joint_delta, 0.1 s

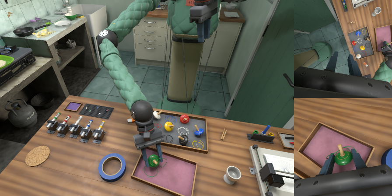R joints 67 31 -80 69 -114 43 11, 1052 -165 53, 53 31 -79, 48 -87 -1, 48. L joints 112 23 -101 104 105 -95 -49, 704 -16 430, 1 21 -98, 80 -59 -12, 30. Torso joints 811. Camera 1385 -135 692, -74 -12 -67, -16 99 -1

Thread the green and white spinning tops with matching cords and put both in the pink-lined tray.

R491495499490497490496490
